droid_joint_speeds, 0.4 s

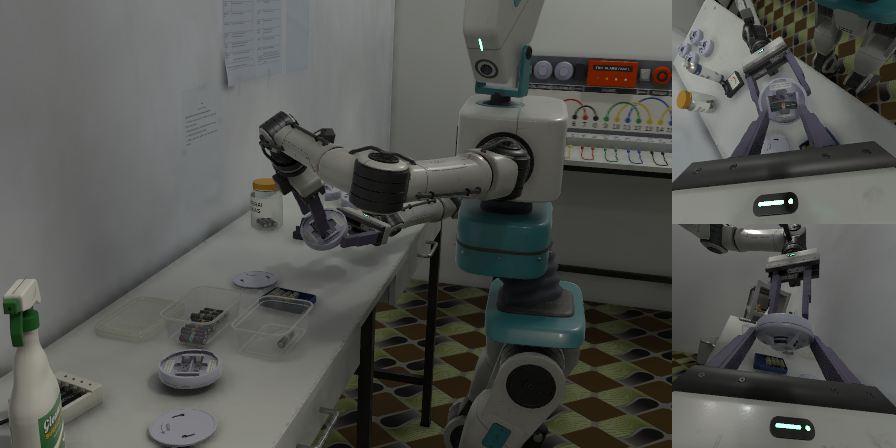R joints 27 33 -63 112 -4 6 -147, 414 107 124, 36 92 15, 91 -38 17, 102. L joints 98 59 -90 103 126 -75 86, 427 150 169, -10 -59 -80, -71 60 -36, 58. Torso joints 369. Base. Camera 0 1657 648, 23 -92 -30, -97 -25 2

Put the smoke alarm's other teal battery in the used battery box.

[0.00, 0.00, 0.00, 0.00, 0.00, 0.00, 0.00, 0.28, -0.08, -0.06, -0.04, 0.10, -0.09, 0.15, 0.11, 0.55, 0.000, 0.000, 0.000, 0.000]
